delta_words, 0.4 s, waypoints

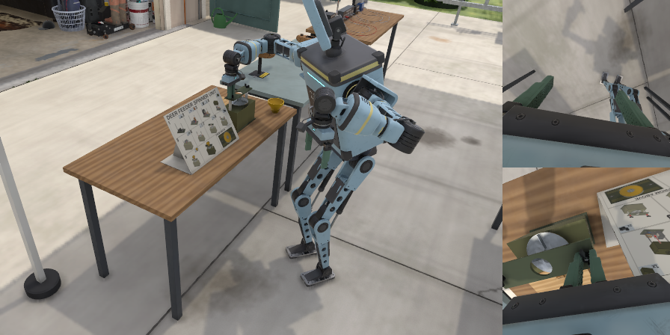R -62 927 2078, 0 100 0, -54 0 -84, 13. L 263 753 1220, 0 100 0, -34 0 94, 110. Base. Camera 1134, 3 55 83, 100 -5 0

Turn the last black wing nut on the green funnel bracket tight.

R down 1 away 2 cw 53 close 13 L right 0 B500500500
